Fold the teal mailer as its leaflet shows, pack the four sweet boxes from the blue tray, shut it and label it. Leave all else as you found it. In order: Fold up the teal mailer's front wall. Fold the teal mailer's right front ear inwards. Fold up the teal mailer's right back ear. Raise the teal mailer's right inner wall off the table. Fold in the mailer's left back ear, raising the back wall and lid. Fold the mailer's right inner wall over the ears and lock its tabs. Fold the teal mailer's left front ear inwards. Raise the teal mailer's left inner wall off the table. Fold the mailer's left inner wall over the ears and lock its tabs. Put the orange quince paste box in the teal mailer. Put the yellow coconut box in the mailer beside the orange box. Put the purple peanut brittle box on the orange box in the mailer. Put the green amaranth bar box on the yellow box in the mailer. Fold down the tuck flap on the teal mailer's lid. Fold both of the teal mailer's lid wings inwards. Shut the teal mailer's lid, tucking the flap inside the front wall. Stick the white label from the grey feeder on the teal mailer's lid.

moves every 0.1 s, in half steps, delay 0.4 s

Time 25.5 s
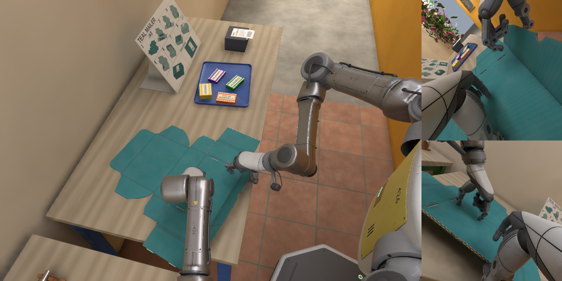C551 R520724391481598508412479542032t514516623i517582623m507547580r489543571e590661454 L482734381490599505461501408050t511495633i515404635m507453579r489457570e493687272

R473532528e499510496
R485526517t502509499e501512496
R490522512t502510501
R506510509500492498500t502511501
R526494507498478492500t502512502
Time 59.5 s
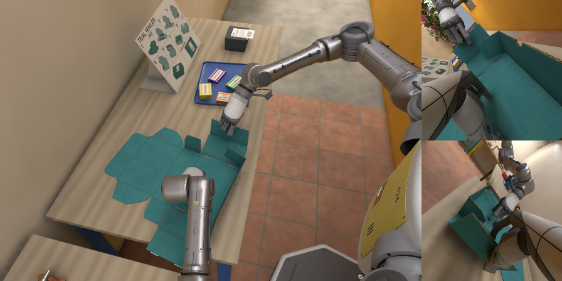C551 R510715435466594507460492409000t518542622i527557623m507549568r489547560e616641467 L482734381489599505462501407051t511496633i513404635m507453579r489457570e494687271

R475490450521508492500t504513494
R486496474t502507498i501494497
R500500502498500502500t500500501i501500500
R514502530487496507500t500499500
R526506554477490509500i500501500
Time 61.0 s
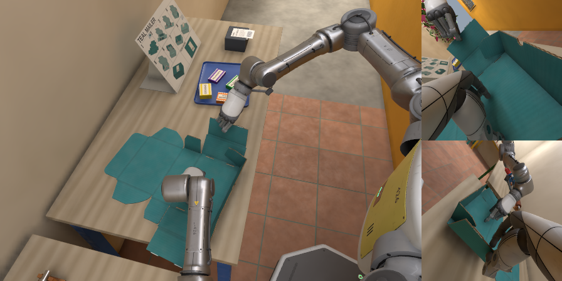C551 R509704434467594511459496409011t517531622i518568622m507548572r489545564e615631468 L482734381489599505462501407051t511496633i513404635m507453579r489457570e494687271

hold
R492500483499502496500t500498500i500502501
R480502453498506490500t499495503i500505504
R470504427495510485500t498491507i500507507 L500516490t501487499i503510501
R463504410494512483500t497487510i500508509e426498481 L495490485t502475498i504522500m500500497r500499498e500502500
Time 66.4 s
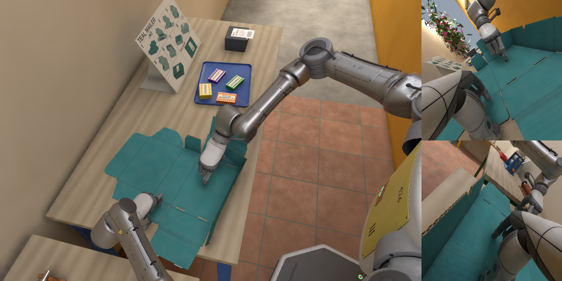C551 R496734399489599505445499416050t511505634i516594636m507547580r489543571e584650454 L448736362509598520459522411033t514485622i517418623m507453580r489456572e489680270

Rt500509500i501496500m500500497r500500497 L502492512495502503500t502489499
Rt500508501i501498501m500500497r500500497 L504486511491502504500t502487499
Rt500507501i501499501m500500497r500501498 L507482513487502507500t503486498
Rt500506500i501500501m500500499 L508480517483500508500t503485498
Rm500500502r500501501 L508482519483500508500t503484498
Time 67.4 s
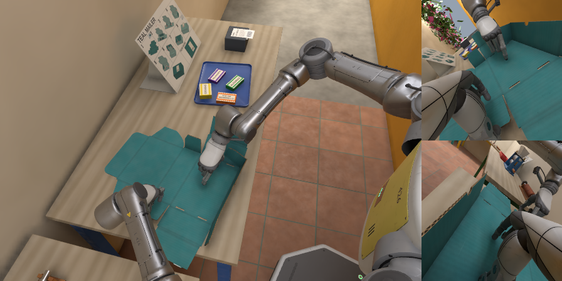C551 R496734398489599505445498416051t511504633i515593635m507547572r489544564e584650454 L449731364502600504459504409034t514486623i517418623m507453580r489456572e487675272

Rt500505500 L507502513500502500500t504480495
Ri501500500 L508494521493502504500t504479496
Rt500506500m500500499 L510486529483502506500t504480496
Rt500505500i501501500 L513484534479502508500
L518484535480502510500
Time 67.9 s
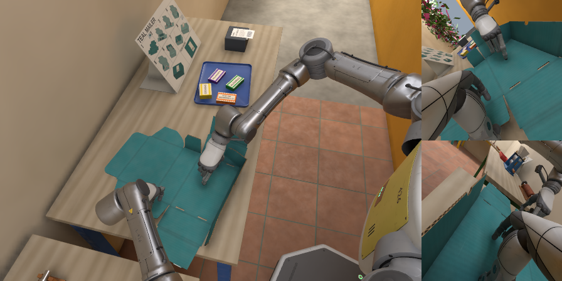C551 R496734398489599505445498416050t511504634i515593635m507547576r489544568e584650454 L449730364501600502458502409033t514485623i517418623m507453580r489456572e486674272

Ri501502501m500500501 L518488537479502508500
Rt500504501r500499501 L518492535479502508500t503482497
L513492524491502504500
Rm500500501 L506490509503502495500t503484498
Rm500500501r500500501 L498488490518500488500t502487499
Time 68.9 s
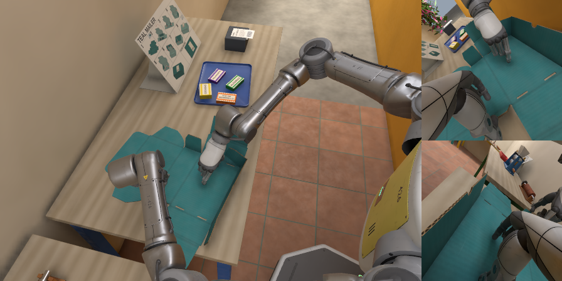C551 R496734399490599505445499416050t511504634i515593635m507547578r489543569e584650454 L451721371492598484458482411017t517469619i517418623m507453580r489456572e483666282

L490554480530500486500
Rr500500501 L494556491528500486500
L497538496517500492500
L500514500505500497500
hold
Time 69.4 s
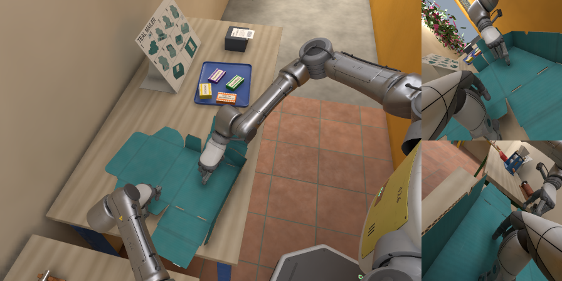C551 R496734399490599505445499416050t511504634i515593635m507547578r489544569e584650454 L447728361507598516457518411027t515479622i517418623m507453580r489456572e488677268

hold
L503502522496500503500
L504502538493502504500
L504498540489502504500
L502490530487500507500
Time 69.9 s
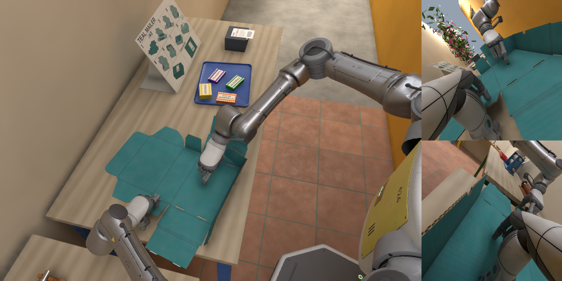C551 R496734399490599505445499416050t511504634i515593635m507547578r489544570e584650454 L447734360513596527459530414028t515480622i517418623m507453580r489456572e489680269

L506476527487500507500
L512464528487500507500
L518462535483500508500
L522468545480500510500i500502500
L524478554480500510500t500497500
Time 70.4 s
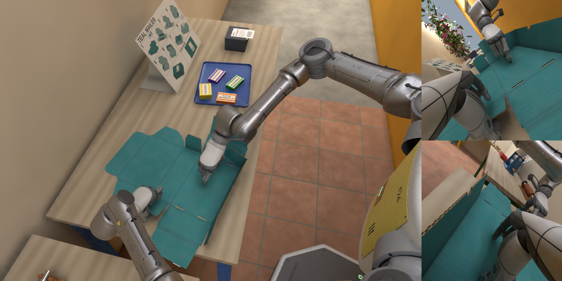C551 R496734399490599505445499416050t511504634i515593635m507547578r489544570e584650454 L447734367509598519457522412028t515480622i517418623m507453580r489456572e488678276

L526490556485500507500t501491499i501508498m500500497r500500498e497478552
L526504554t501484497i502514496r500500497
L523514550498500500500t501483496i502514495m500500496r500500497
L521526543t501483495i502513495m500500497r500500497
L515532534t499494499i500503499m500500497r500500497
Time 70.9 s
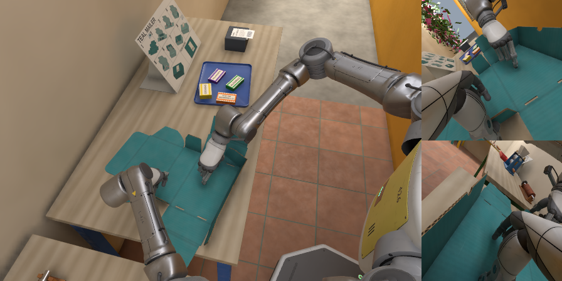C551 R496734399490599505445499416050t511504634i515593635m507547578r489544570e584650454 L452725377501600503456504410028t515480622i517419623m507453580r489456572e486672283

L509534523t498508504i498493506m500501504r500500503
L504526511t498509505i498493506m500500505
L493500487t499504503i499496503
L483472467t500494499i501505498m500499500r500500499
L476464452t501486496i502513495m500500497r500500497
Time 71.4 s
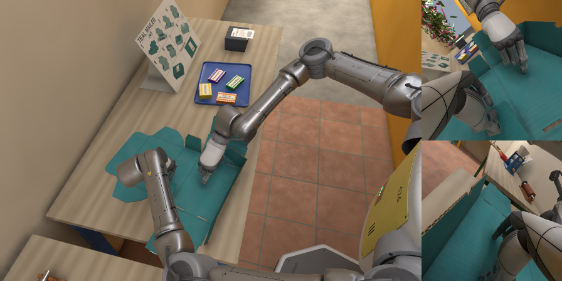C551 R496734399490599505445499416050t511504634i515593635m507547578r489544570e584650454 L458730389500600500456500410000t518460618i520437618m507453575r489456567e488672294

L473472448t501485495i502514494r500500497
L472486455t500490497i501509497m500500497r500500497
L474498465t500491498i501508498m500500497r500500497
L478502474t500492499i502508498m500500497r500500497
L484504481t500492498i502510496m500500497r500499498
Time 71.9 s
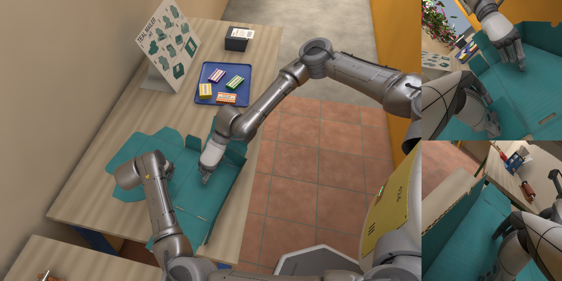C551 R496734399490599505445499416050t511504634i515593635m507547578r489544570e584650454 L456727385500600500456500410002t518462621i519435621m507453578r489456569e487672290

L492506489t500490497i502511496r500499498
L495508495t500488496i501511496m500499498
Lt500487495m500499498r500499498
Lt501486495i502512495
Lt501484494i503513494
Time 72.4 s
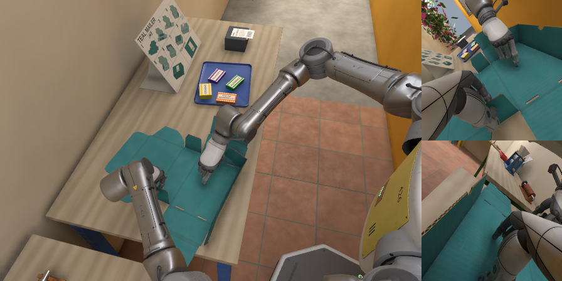C551 R496734399489599506445499416050t511504634i515593635m507547578r489544570e584650454 L450724375500600500456500410000t519456620i520440620m507453573r489456565e485670283

Lt501484493i502514493m500500499
Lt501483493i501515492
Lt501482492m500499499r500499499
L500508500500500500500t501481491i503516491
L506500499501500504500t502481491m500499499
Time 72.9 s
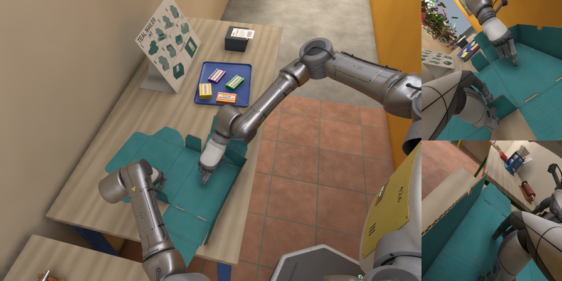C551 R496734399489599506445499416050t511504634i515593635m507547578r489544570e584650454 L450724375500600500456500410000t519456621i521442621m507452570r489455562e485670283

L515492495503500505500t502480491i503517490m500500499r500500499
L525488493504496507500t502479490i503518489e499506457
L532488489504492509500t502478489m500500499
L540492487506490511500t502479489i504519489
L549496488507488513500t502479489i504519488
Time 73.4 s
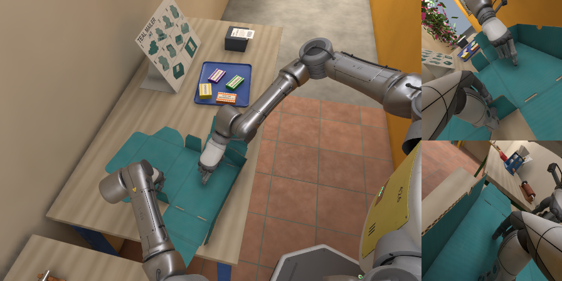C551 R496734399490599505445499416050t511504634i515593635m507547578r489544570e584650454 L450724374498600501456500410000t519456621i520442621m507451569r489454561e485670281

L553504489505482515500t502479489
L555512490505478515500t502479489
L554520493505476515500t502479489
L550526496505476515500t502479489
L545532501503474514500t502479489
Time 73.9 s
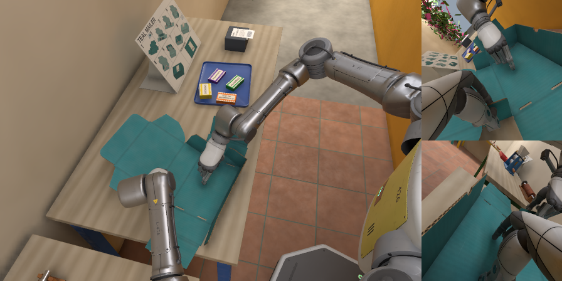C551 R496734399490599505445499416050t511504634i515593635m507547578r489544570e584650454 L458721372487599505464500407000t519455622i520442622m507451568r489454561e486674267

L539534502503474514500t502479489
L529532502500478510500t502479489
L521532504499486504500t502479489
L513532503500492502500t502479489
L506534501t502479489
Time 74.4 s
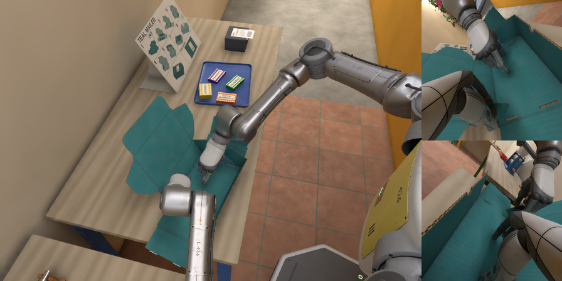C551 R496734399489599505445499416050t511504634i515593635m507547578r489544570e584650454 L470725369471596504486500401000t519455621i520442622m507451568r489454561e495687258

Lt502478489
L498524500t502478489
Lt502478489
Lt502478489
R505532503 Lt502478489
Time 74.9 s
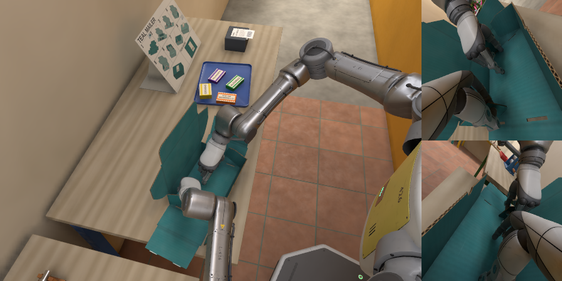C551 R496734399489599506445499416050t511504634i515593635m507547578r489544570e584650454 L475730369464593501499501400000t519456621i520442622m507450565r489454561e502695259

R505514503 Lt502478489
R504490501t501506500i502497499 Lt502478489
R504454499t501511500i502489499m500500499r500500499 Lt502478489
R502418500t501518499i502483498m500500497r500500497 Lt502478489
R502404500t501521498i502481497 Lt502478489
R505402503500502500500t499494497i499506497m500500503r500500502e511438514 Lt502478489
R520410518498510500500t499489495i499510495e531436522 Lt502478489
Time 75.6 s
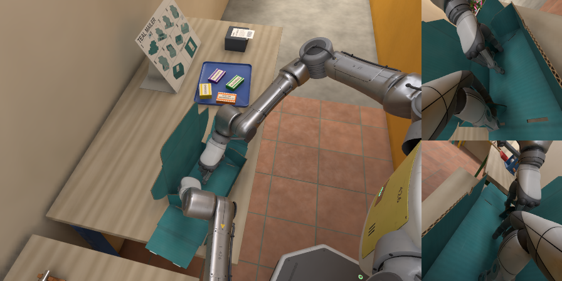C551 R496733399491599506445500416047t511507634i516594635m507547578r489544570e584649454 L475730370464593501499501400000t519456621i520442622m507451565r489454561e502696259

R538424537496518499500t499489495i499510495e555448529 Lt502478489
R551450551494526499500t500499495 Lt502478489
R562472561494532501500t500502499i500498500 Lt502478489
R564488564494532501500t500508499i500492499m500500498r500500498 Lt502478489
R564494564494532501500t500501499i499500500m500499500r500500501 Lt502478489
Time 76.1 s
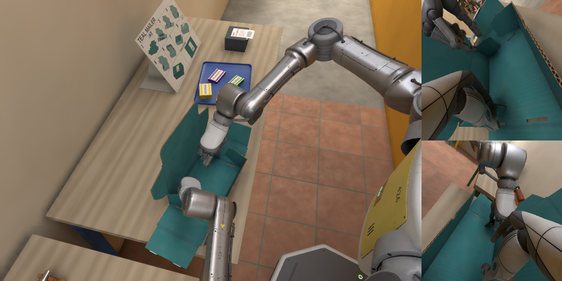C551 R500707402490599506441499419036t513514630i517586629m507547580r489544571e593631461 L475730370464593501499501400000t519456621i520442622m507451565r489454561e501696259

R564498562494534501500t500504500i500496499m500500499r500500499 Lt502478489
R566496562494534501500t500508499i501492498m500500497r500500497 Lt502478489
R566496562494532501500t500498499i500503500m500500501r500500501 Lt502478489
R564496562494532499500r500500502 Lt502478489
R562498561496532499500 Lt502478489
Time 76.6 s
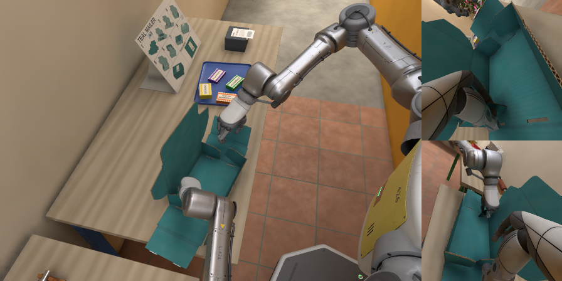C551 R515700417490599503422495438029t514519627i516581627m507547579r489544570e615629468 L475730370464593501499501400000t519456621i520442622m507451565r489454561e501696259

R559500559496532501500 Lt502478489
R554506552494534501500 Lt502478489
R544514542494532501500 Lt502478489
R526526525496530501500 Lt502478489
R510534508496526501500 Lt502478489
